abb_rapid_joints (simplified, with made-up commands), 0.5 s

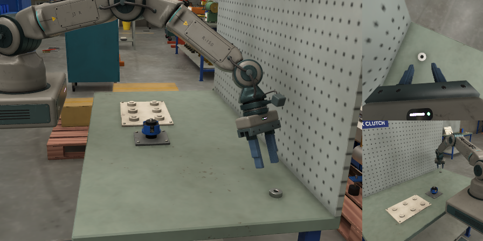R joints 27 68 0 56 -22 38 -130, 704 -387 82, 18 -35 -92, -89 -47 0, 46. Torso joints 562. Base. Camera 316 -1242 498, 18 93 -33, 98 -18 2
MoveAbsJ [27.2,68.4,0.3,56.0,-22.1,38.3,-129.5], v10, fine, tool0;
g_MoveTo 45.9;
Set_torso [562.4];
Set_base [0.0,0.0,0.0];

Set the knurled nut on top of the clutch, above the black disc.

MoveAbsJ [28.3,75.0,1.1,47.5,-22.4,39.1,-131.6], v80, fine, tool0;
Set_base [0.1,0.0,0.0];
